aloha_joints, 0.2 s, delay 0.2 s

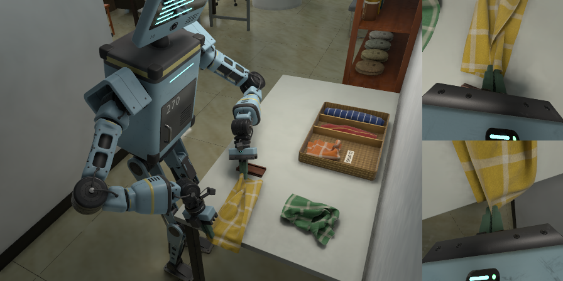R joints 46 66 -68 120 37 -63 -30, 379 -324 815, 34 1 -94, 94 0 34, 2. L joints 60 30 -86 111 37 -54 -1, 376 -9 827, 27 -50 -82, -96 -14 -23, 2. Torso joints 497. Base. Camera 809 -987 1825, -41 69 -60, 88 46 -7
[1.050, 0.526, -1.500, 1.931, 0.640, -0.939, -0.013, 0.02, 0.795, 1.160, -1.191, 2.092, 0.653, -1.095, -0.515, 0.02, 0.497, 0.000, 0.000, 0.000]

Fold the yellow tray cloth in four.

[1.071, 0.525, -1.493, 1.905, 0.679, -0.927, -0.041, 0.00, 0.784, 1.170, -1.193, 2.105, 0.641, -1.091, -0.504, 0.00, 0.497, 0.000, 0.000, 0.000]
